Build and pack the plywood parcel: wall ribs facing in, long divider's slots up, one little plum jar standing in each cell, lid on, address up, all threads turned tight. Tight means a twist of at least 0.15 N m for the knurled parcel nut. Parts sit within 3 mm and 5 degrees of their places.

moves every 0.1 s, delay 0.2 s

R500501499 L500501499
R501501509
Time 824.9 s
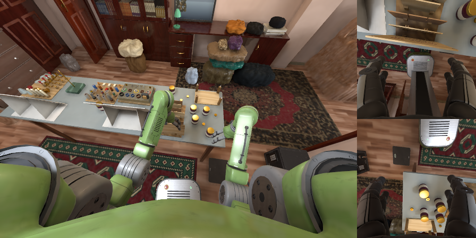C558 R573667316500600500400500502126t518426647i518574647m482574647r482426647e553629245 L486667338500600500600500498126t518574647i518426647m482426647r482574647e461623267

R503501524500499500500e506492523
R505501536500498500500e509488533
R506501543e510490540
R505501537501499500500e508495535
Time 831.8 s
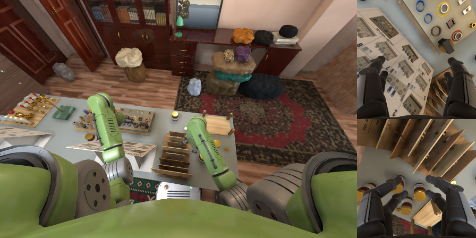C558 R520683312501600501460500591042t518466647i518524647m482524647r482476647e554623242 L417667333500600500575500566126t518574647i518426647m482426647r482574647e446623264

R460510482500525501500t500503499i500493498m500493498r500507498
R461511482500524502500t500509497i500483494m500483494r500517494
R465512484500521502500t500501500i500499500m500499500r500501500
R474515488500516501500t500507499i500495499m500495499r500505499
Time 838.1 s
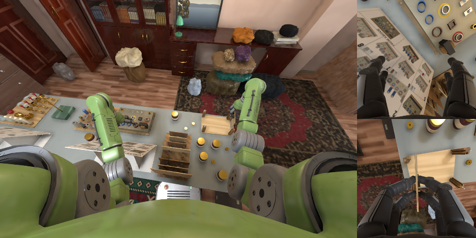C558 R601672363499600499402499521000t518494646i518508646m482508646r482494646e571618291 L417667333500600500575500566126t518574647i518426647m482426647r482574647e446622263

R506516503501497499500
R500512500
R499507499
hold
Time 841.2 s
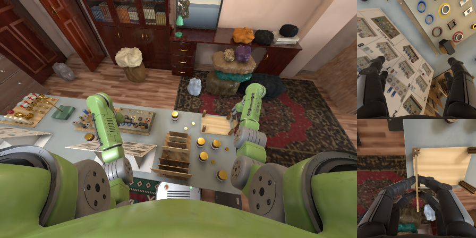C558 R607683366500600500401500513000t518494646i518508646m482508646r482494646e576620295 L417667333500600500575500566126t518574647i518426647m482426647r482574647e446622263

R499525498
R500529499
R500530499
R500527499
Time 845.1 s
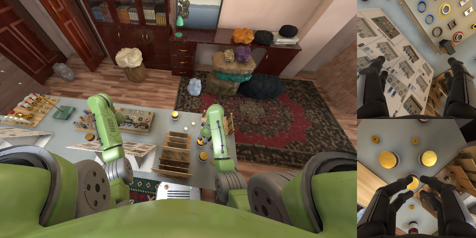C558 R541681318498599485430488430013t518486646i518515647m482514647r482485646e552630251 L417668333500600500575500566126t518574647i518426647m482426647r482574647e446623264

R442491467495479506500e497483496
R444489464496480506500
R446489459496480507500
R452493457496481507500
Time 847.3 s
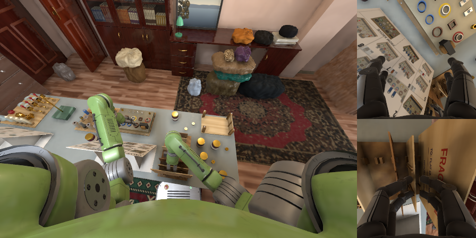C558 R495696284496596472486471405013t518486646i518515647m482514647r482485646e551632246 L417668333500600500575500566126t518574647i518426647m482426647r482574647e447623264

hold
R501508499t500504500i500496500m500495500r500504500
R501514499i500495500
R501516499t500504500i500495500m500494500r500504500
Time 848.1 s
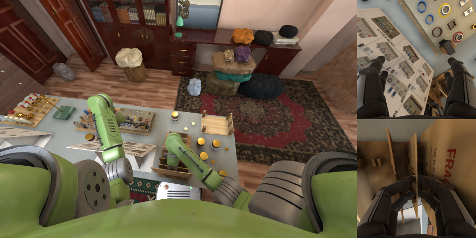C558 R495701284496596472486471405004t518490646i518510647m482509647r482490646e550634246 L417668333500600500575500566126t518574647i518426647m482426647r482574647e447623264

Rt500509495i500486492m500484491r500513493
Rt500514494i500481489m500478489r500519490
R500500499m500480490
R500492499t500512495i500482491r500518491
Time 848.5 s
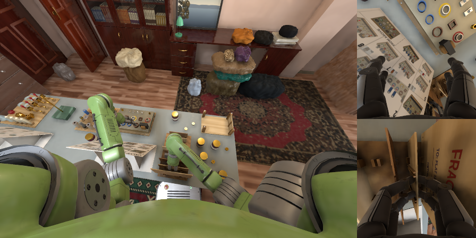C558 R495701284496596472486472405000t518492646i518507646m482507646r482492646e551634246 L417668333500600500575500566126t518574647i518426647m482426647r482574647e446623264

R500481499
R500465499
R501454499
R504448504500504498500
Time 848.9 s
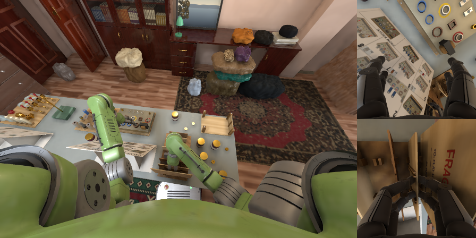C558 R495698284496596472486472405000t518492646i518507646m482507646r482492646e551633245 L417668333500600500575500566126t518574647i518426647m482426647r482574647e447623263

R510450511500510496500
R521462525501521494500
R532478537502531491500
R541490545503539490500
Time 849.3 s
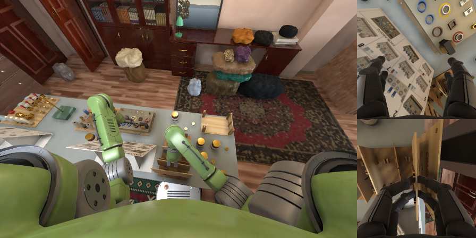C558 R498675288496596474476474406000t518492646i518507646m482506646r482492646e551622246 L417668333500600500575500566126t518574647i518426647m482426647r482574647e446623264

R545495549504543489500e497494512
R546498551505545489500e497498516
R546499551505546490500
R546499551505546491500
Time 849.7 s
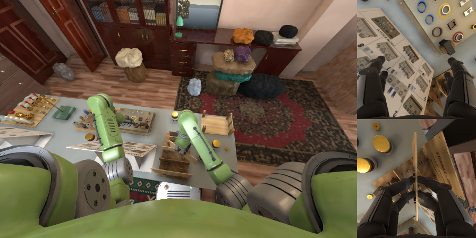C558 R514670306496598480428483433000t518492646i518507646m482506646r482492646e550619251 L417668333500600500575500566126t518574647i518426647m482426647r482574647e446623264

R546500551506546492500
R546500551506545493500
R546500551506545494500
R546500551507546495500
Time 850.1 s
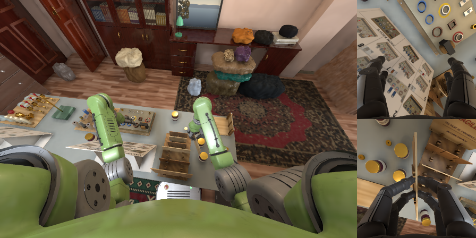C558 R530670325497599487402495483000t518492646i518507646m482506646r482492646e549617258 L417667333500600500575500566126t518574647i518426647m482426647r482574647e446623264

R546501551507546496500
R546501551507546497500
R545501551507546498500
R545501551507546499500e515493539 Le500498501
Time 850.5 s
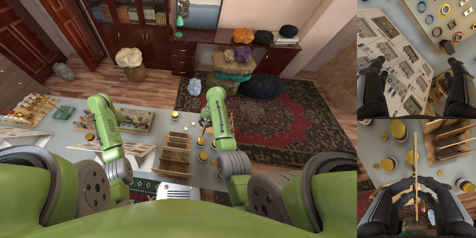C558 R551670349498600497415500552000t518492646i518507646m482506646r482492646e553615276 L417667333500600500575500566126t518574647i518426647m482426647r482574647e446623263

R546501551507546500500
R546502551508546500500
R543503549508544501500
R535509540507536502500
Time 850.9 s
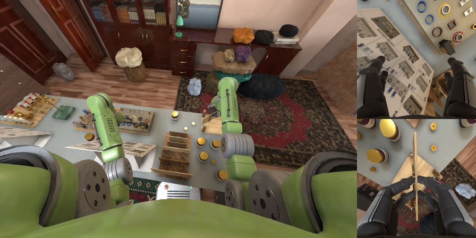C558 R569670370499600505463495593000t518492646i518507646m482506646r482492646e560610292 L417667333500600500575500566126t518574647i518426647m482426647r482574647e446622263

R527513529506527501500
R515517516504515500500
R506517506503506500500
R501514500
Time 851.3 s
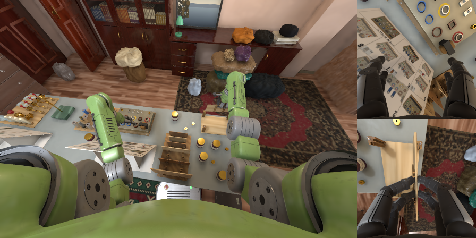C558 R581673384501599511506489599000t518492646i518507646m482506646r482492646e565606301 L417667333500600500575500566126t518574647i518426647m482426647r482574647e446622262

R500508499
R500503500
hold
hold
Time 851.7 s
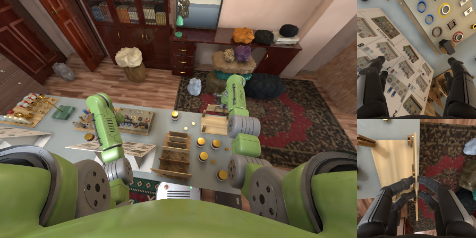C558 R583678386501599513511487598000t518492646i518507646m482506646r482492646e566608303 L417667333500600500575500566126t518574647i518426647m482426647r482574647e446622263

hold
hold
hold
hold
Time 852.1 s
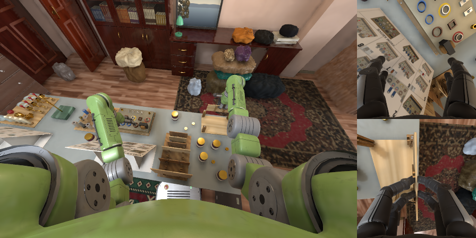C558 R583679386501599513511487598000t518492646i518507646m482506646r482492646e566608303 L417667333500600500575500566126t518574647i518426647m482426647r482574647e446622263

R499500498t500513494m500482491
hold
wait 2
R499500500497500499500
R498500501494500497500
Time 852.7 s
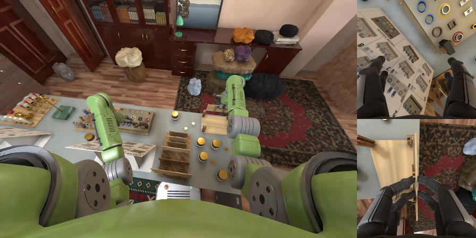C558 R583679386501599513511487598000t518492646i518507646m482506646r482492646e566608302 L417667333500600500575500566126t518574647i518426647m482426647r482574647e446622263

R498502501
R499505499
R498504498
R497501499
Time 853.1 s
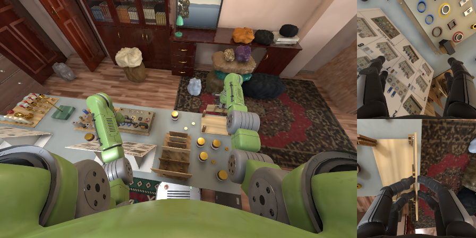C558 R582679386504600508511492599000t518492646i518507646m482506646r482492646e565605306 L417667333500600500575500566126t518574647i518426647m482426647r482574647e446622263

R498502499500500501500
R501504499500500502500
R502506499500500502500
R502507498500500502500
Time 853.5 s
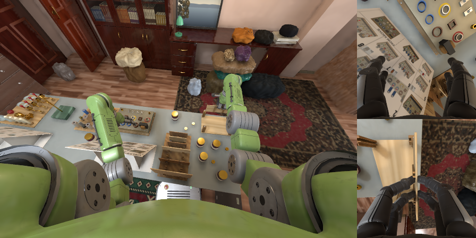C558 R582680387503600508511492599000t518492646i518507646m482506646r482492646e565605307 L417667333500600500575500566126t518574647i518426647m482426647r482574647e446622263

R502504499
hold
hold
hold
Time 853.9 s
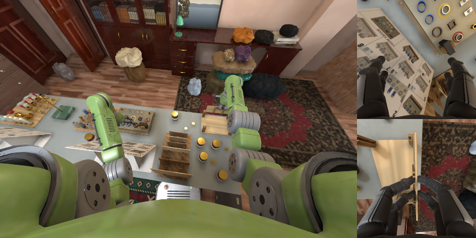C558 R582682386501600508511492599000t518492646i518507646m482506646r482492646e566605307 L417667333500600500575500566126t518574647i518426647m482426647r482574647e446622263

R500508498
R500516499
R500525499
R500529500
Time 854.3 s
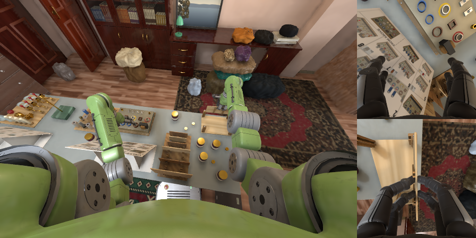C558 R582684386501600508511492599000t518492646i518507646m482506646r482492646e566606307 L417667333500600500575500566126t518574647i518426647m482426647r482574647e446622263

R500530499
R500526499501500500500
R500521498
R500515498
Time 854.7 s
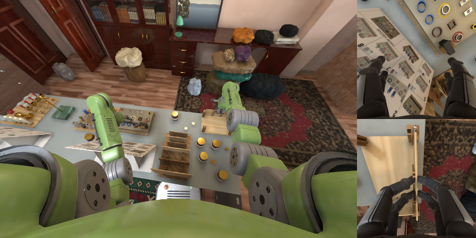C558 R582696386501600507511493599000t518492646i518507646m482506646r482492646e567607310 L417667333500600500575500566126t518574647i518426647m482426647r482574647e446622263

R500507499
hold
hold
hold
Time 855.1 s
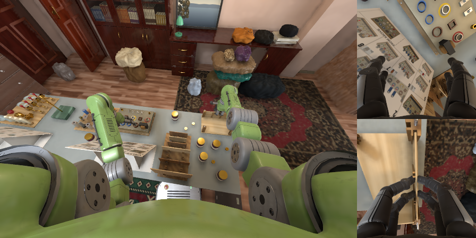C558 R583700387501600508511492599000t518492646i518507646m482506646r482492646e567608312 L417667333500600500575500566126t518574647i518426647m482426647r482574647e446622263

R500502499t500510495i500487494m500487494r500514493
Rt500503498i500495498m500495498r500505498
Rt500499500i500501500m500501500r500499500
Rt500499500i500501500m500501500r500499500
Rt500498500i500502500m500502500r500499500
Rt500498500i500502500m500502500r500498500
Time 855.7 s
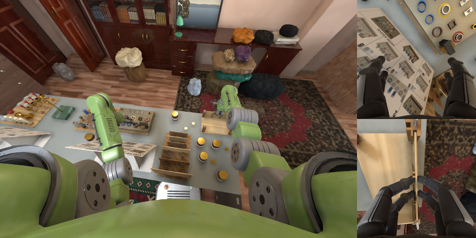C558 R583700387501600508511492599002t518491646i518509646m482508647r482490646e567608312 L417667333500600500575500566126t518574647i518426647m482426647r482574647e446622263

Rt500494500i500506500m500507500r500494500
Rt500492500i500509500m500510500r500491500
Rr500493500
hold
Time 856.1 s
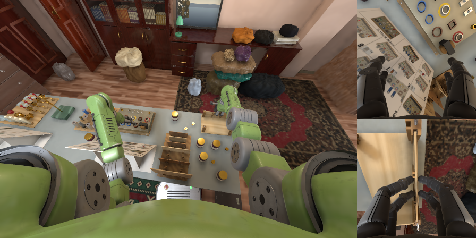C558 R582701386501600508511492599013t518485646i518514646m482514647r482485646e567608312 L417667333500600500575500566126t518574647i518426647m482426647r482574647e446622263

R499499499
R500492499i500501500
R499484498e498503492
R495475494e495509484 Le499503503
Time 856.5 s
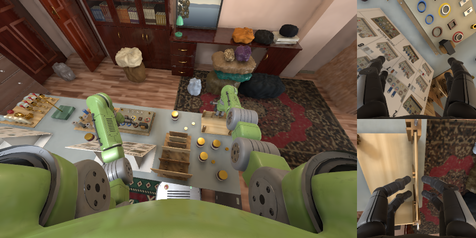C558 R582700386501600508511492599021t518481646i518518646m482519647r482481646e567608311 L417667333500600500575500566126t518574647i518426647m482426647r482574647e446622263

R487471487e490510478
R474475476499500500500
R463483466
R456491459498500500500
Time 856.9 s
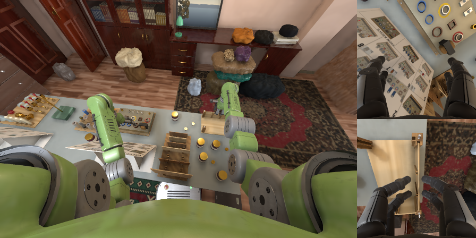C558 R577690382501600508511492599022t518481646i518519646m482519647r482481646e563614301 L417668332500600500575500566126t518574647i518426647m482426647r482574647e446624263

R453495457498501500500
R451499456497501501500
R451501456
R451501456497500501500
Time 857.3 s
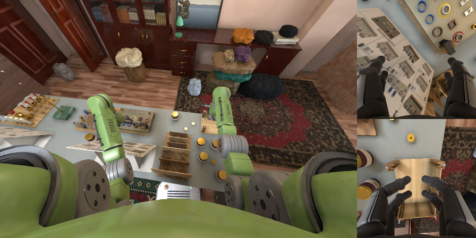C558 R559687365501600507512493599022t518481646i518519646m482519647r482481646e555621284 L417668333500600500575500566126t518574647i518426647m482426647r482574647e446624263

R451502456
R451503456498501501500
R451504456498501501500
R451504456497501501500
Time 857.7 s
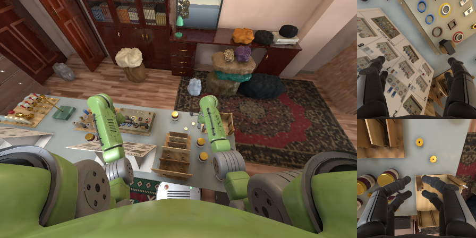C558 R538687348501600505513495599022t518481646i518519646m482519647r482481646e549623268 L417668333500600500575500566126t518574647i518426647m482426647r482574647e446624263

R451505456
R451505456498500501500
R451505456498500501500
R454506458
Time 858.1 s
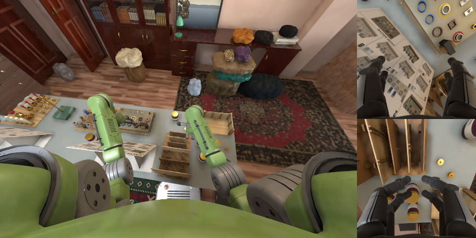C558 R521688332501600503514497599022t518481646i518519646m482519647r482481646e548623259 L417668333500600500575500566126t518574647i518426647m482426647r482574647e446624264

R459508462498501501500
R469512471
R480516481498500501500
R491515491e498506500
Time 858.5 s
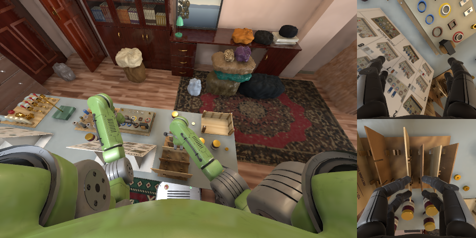C558 R502691315501600501514498599022t518481646i518519646m482519647r482481646e547622252 L417668333500600500575500566126t518574647i518426647m482426647r482574647e446624264

R498510497e499505501
R501505499e500502500
hold
hold
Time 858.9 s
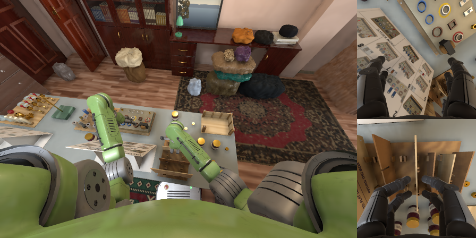C558 R499694313500600500514500599022t518481646i518519646m482519647r482481646e546623252 L417667333500600500575500566126t518574647i518426647m482426647r482574647e446624264

R500501499
hold
hold
hold
hold
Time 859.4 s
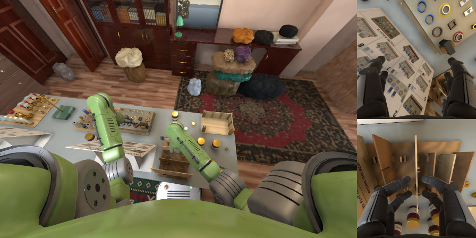C558 R499695313500600500514500599022t518481646i518519646m482519647r482481646e546623252 L417667333500600500575500566126t518574647i518426647m482426647r482574647e446624264

R501501499
R502501500
hold
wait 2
R500508499t500504500i500495500m500495500r500504500
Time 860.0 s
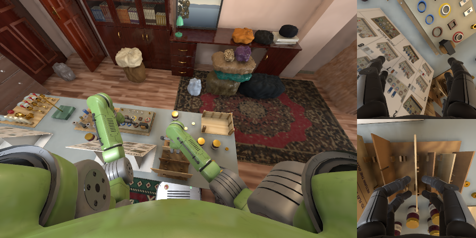C558 R500695313500600500514500599022t518481646i518519646m482519647r482481646e546623252 L417667333500600500575500566126t518574647i518426647m482426647r482574647e446624264

R501514499
R501516499500501500500m500495500r500504500
R501513499t500504500i500495500m500495500r500504500
Ri500495500m500495500r500504500
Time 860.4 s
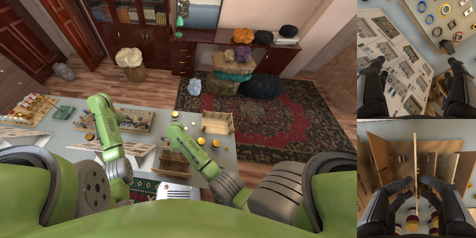C558 R500698313500600500514500599014t518485646i518515646m482515647r482484646e546624253 L417667333500600500575500566126t518574647i518426647m482426647r482574647e446624264

R501503499t500504500i500495500m500495500r500504500
Rt500504500i500495500m500494500r500504500
Rt500504500i500495500m500494499r500504500
Rt500504500i500495500r500504500
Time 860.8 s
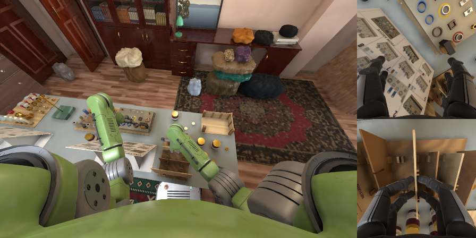C558 R500701313500600500515500599005t518489646i518510647m482510647r482489646e546625253 L417667333500600500575500566126t518574647i518426647m482426647r482574647e446624264

R500499499t500499500i500499499m500498499r500501500
R500493499t500508496i500487493m500486493r500512494
R501483499t500517491i500475486m500475486r500524487
R501468500t500523487i500469480m500468479r500532480
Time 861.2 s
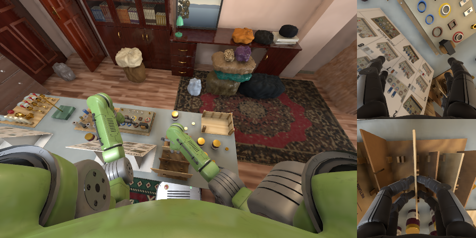C558 R499699313500600500515500599000t518490646i518507646m482507647r482491647e546625253 L417667333500600500575500566126t518574647i518426647m482426647r482574647e446624264

R501456500m500469480
R506450502e502486499
R514452505e502494500 Le500498501
R529466513
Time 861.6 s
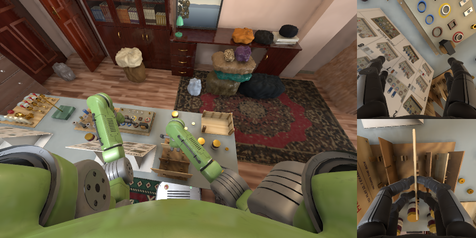C558 R500683314500600501515499599000t518492646i518506646m482506646r482492646e547620252 L417667333500600500575500566126t518574647i518426647m482426647r482574647e446624264

R543481520
R554492525499499499500
R559497526
R560499527
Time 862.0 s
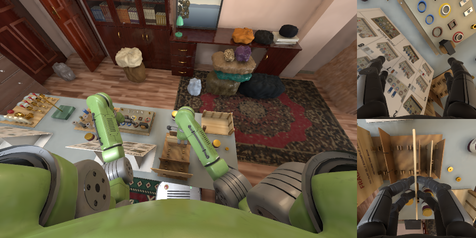C558 R513672320499600500515500599000t518492646i518506646m482506646r482492646e549618252 L417667333500600500575500566126t518574647i518426647m482426647r482574647e446623264

R560499527
R560499528501499499500
R561498528
R561498527
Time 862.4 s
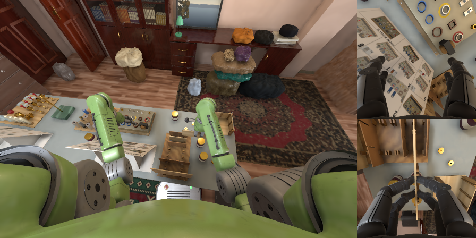C558 R540671333499600500514500599000t518492646i518506646m482506646r482492646e551619257 L417667333500600500575500566126t518574647i518426647m482426647r482574647e446623264

R561498527501499499500
R559500527
R556503526
R546508521
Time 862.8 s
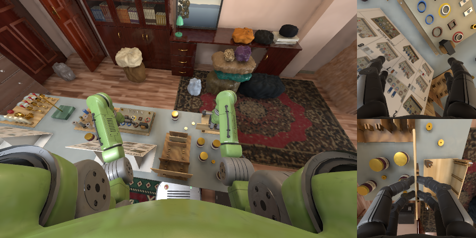C558 R561670343499600500512500599000t518492646i518506646m482506646r482492646e554618265 L417667333500600500575500566126t518574647i518426647m482426647r482574647e446623264

R533514514
R517517507
R506517502
R501513499
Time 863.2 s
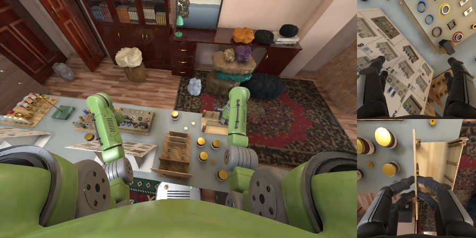C558 R578675351500600500512500599000t518492646i518506646m482506646r482492646e560619275 L417667333500600500575500566126t518574647i518426647m482426647r482574647e446623263

R500508499
R500503500500499500500
R500501500500499500500
R500501499
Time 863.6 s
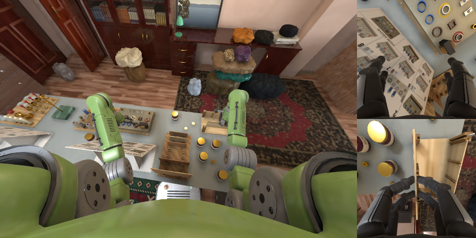C558 R579679351500600500512500599000t518492646i518506646m482506646r482492646e561620276 L417667333500600500575500566126t518574647i518426647m482426647r482574647e446623264

hold
hold
hold
hold
R501500500499501502500
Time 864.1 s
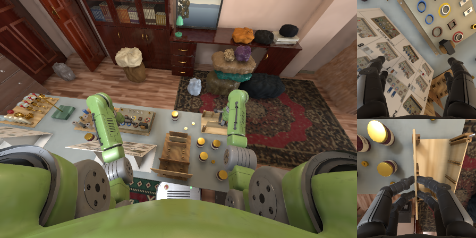C558 R579679351500600500512500599000t518492646i518506646m482506646r482492646e561620276 L417667333500600500575500566126t518574647i518426647m482426647r482574647e446623263

R502500501498502503500
R502502501499501503500
R502505500
R502505499
R503503498
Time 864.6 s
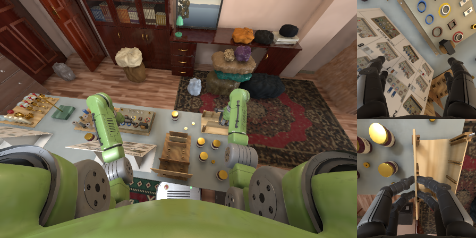C558 R579679351497600499513502599000t518492646i518506646m482506646r482492646e562620277 L417667333500600500575500566126t518574647i518426647m482426647r482574647e446623263

R502502498500500499500
R499504499500500498500i500470481m500470481r500531480
R498506500500500497500
R498507499
